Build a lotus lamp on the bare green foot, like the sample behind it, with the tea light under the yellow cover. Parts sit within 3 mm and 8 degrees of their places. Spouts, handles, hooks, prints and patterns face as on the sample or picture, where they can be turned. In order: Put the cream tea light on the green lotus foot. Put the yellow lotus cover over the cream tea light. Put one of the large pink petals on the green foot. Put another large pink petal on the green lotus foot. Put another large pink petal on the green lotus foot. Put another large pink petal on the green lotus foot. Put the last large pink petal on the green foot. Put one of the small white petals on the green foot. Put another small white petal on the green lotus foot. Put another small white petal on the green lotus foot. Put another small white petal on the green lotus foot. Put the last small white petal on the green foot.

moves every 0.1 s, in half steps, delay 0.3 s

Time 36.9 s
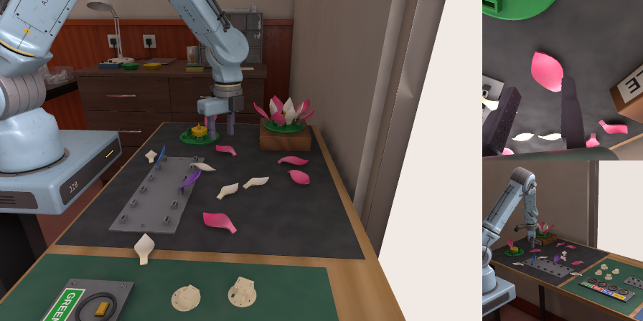C526 R493575434501600496576501565045e445466402

R498502501499496498500
hold
R500500500
hold
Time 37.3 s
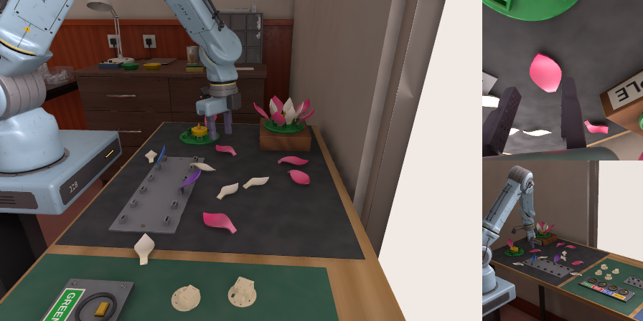C526 R492575435506600494565500576045e444465404

hold
R502508496
R506518494500504500500
R509532492500506500500
R511540491500506500500
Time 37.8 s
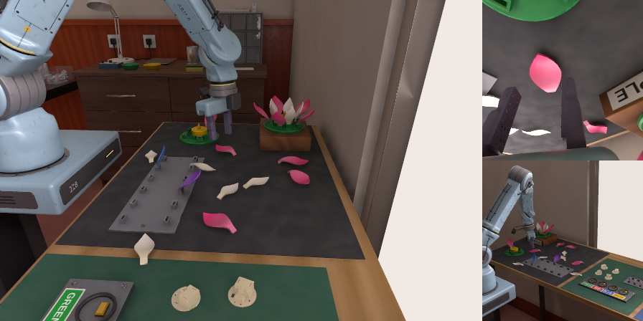C526 R492575435506600494565500576045e444465404

R507534493
R503520498
R500508500
hold
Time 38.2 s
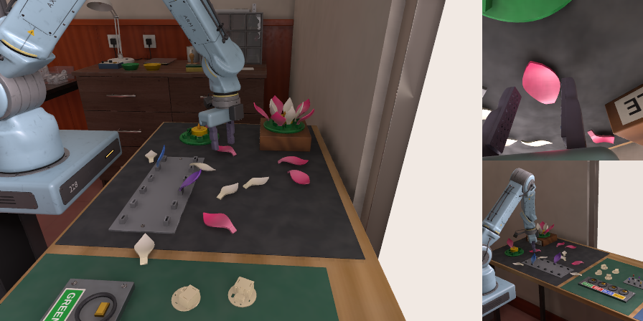C526 R494582433506600494568500573045e447469404

hold
R500500500500500500476
hold
hold
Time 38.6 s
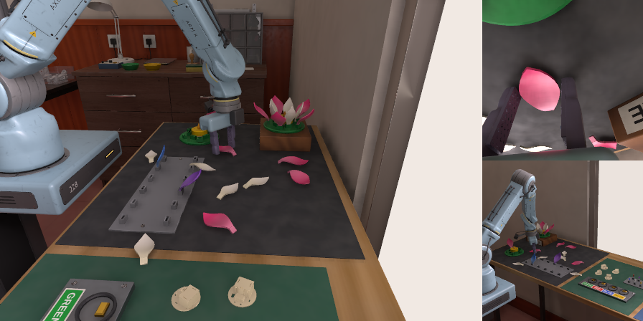C526 R494584433506600494568500573045e449470405

hold
hold
hold
hold
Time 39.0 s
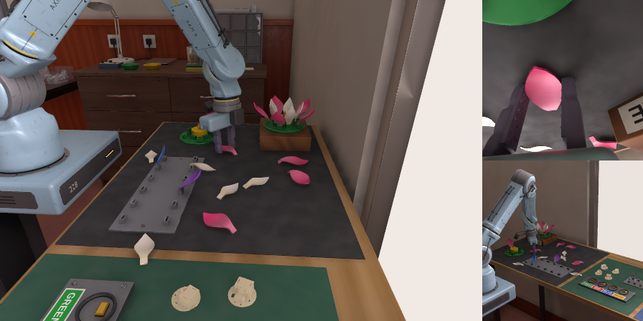C526 R494584433506600494568500573033e449470405

hold
R499490503
R496476505503500501490
R489454512506500506500
R478436521512500511500e469476465
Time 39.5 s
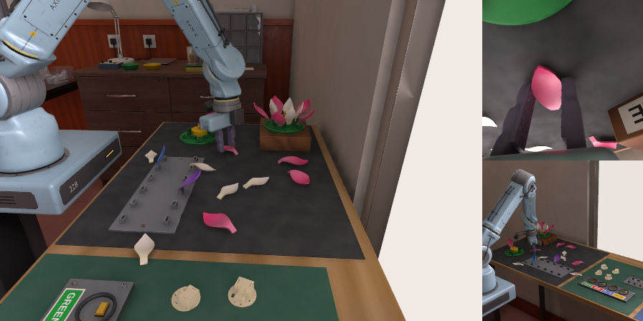C526 R494584433506600494568500573028e449470405

R467422534519500519500e467478455
R460416541524498523500
R455428549527498525500
R453448550529498527500
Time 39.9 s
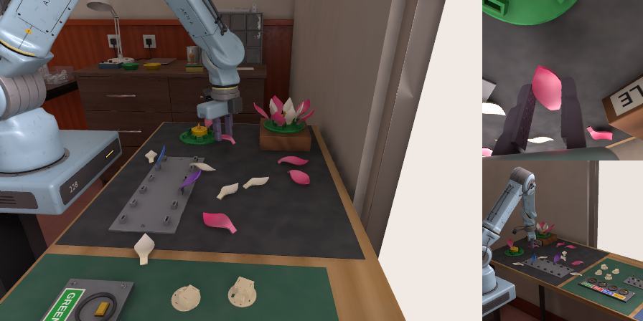C526 R491575436502600499568500573027e444466401

R452468548530498529500
R452486548530498529500
R452504548527500528500
R452516548527500528500e537548465
